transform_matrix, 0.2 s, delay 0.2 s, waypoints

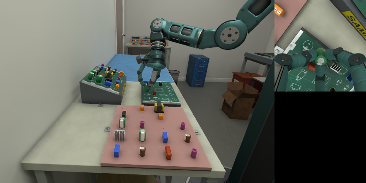R 384 -342 852, 17 -19 -97, -26 -96 14, 16, tips 0 -15 152, 15 9 152, -15 8 152. Base. Camera 696 234 1100, -38 -83 -40, -91 41 3
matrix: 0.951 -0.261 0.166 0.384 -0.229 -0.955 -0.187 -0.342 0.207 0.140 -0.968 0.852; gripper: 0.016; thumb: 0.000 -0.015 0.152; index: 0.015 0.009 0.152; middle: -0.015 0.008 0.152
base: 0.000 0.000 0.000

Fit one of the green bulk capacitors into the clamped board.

matrix: 0.840 -0.542 0.009 0.371 -0.542 -0.840 -0.019 -0.358 0.018 0.011 -1.000 0.847; gripper: 0.002; thumb: 0.000 -0.004 0.146; index: 0.000 0.000 0.143; middle: 0.001 0.000 0.143
base: 0.000 0.000 -0.001
